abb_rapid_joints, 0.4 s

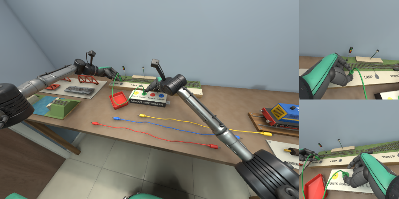R joints 60 5 -50 89 24 -61 87, 606 162 82, 7 76 -64, 98 -17 -9, 13, tips 15 27 124, 15 67 126, 7 44 73, -10 40 66, -22 39 59. L joints 94 56 -90 49 140 -48 0, 696 382 73, 8 -75 -66, -98 -19 10, 2, tips 12 -34 124, 16 -58 126, 7 -45 65, -10 -42 58, -22 -41 52. Torso joints 170. Base. Head 15 31. Camera 183 23 417, 70 22 -68, 25 -97 -6
T_ROB_R: MoveAbsJ [59.7,5.3,-50.1,88.6,24.1,-60.9,86.6], vmax, fine, tool0;
T_ROB_R: g_MoveTo 13.4;
T_ROB_R: Set_thumb [14.8,26.9,124.4];
T_ROB_R: Set_index [14.8,66.9,125.9];
T_ROB_R: Set_middle [6.7,43.7,73.0];
T_ROB_R: Set_ring [-9.8,40.4,65.7];
T_ROB_R: Set_little [-21.7,39.3,58.9];
T_ROB_L: MoveAbsJ [93.6,56.2,-89.8,49.0,140.4,-48.2,-0.3], vmax, fine, tool0;
T_ROB_L: g_MoveTo 2.2;
T_ROB_L: Set_thumb [11.5,-34.2,124.2];
T_ROB_L: Set_index [16.3,-58.0,125.9];
T_ROB_L: Set_middle [6.7,-44.9,64.7];
T_ROB_L: Set_ring [-9.8,-42.3,57.8];
T_ROB_L: Set_little [-21.8,-41.4,52.3];
Set_torso [170.1];
Set_base [0.0,0.0,0.0];
Set_head [14.7,30.8];

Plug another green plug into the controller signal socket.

T_ROB_R: MoveAbsJ [69.4,-1.2,-50.6,81.8,23.0,-64.5,89.5], vmax, fine, tool0;
T_ROB_R: g_MoveTo 13.2;
T_ROB_R: Set_thumb [14.3,26.2,124.7];
T_ROB_R: Set_index [15.3,67.3,125.9];
T_ROB_R: Set_middle [5.7,43.7,74.4];
T_ROB_R: Set_ring [-9.9,40.3,65.7];
T_ROB_R: Set_little [-21.5,39.4,59.1];
T_ROB_L: g_MoveTo 0.0;
T_ROB_L: Set_thumb [13.3,-42.1,122.2];
T_ROB_L: Set_index [17.2,-50.6,123.7];
T_ROB_L: Set_middle [6.7,-44.9,64.8];
T_ROB_L: Set_ring [-10.0,-42.5,57.4];
T_ROB_L: Set_little [-21.5,-41.3,52.4];
Set_base [-0.1,0.1,0.0];
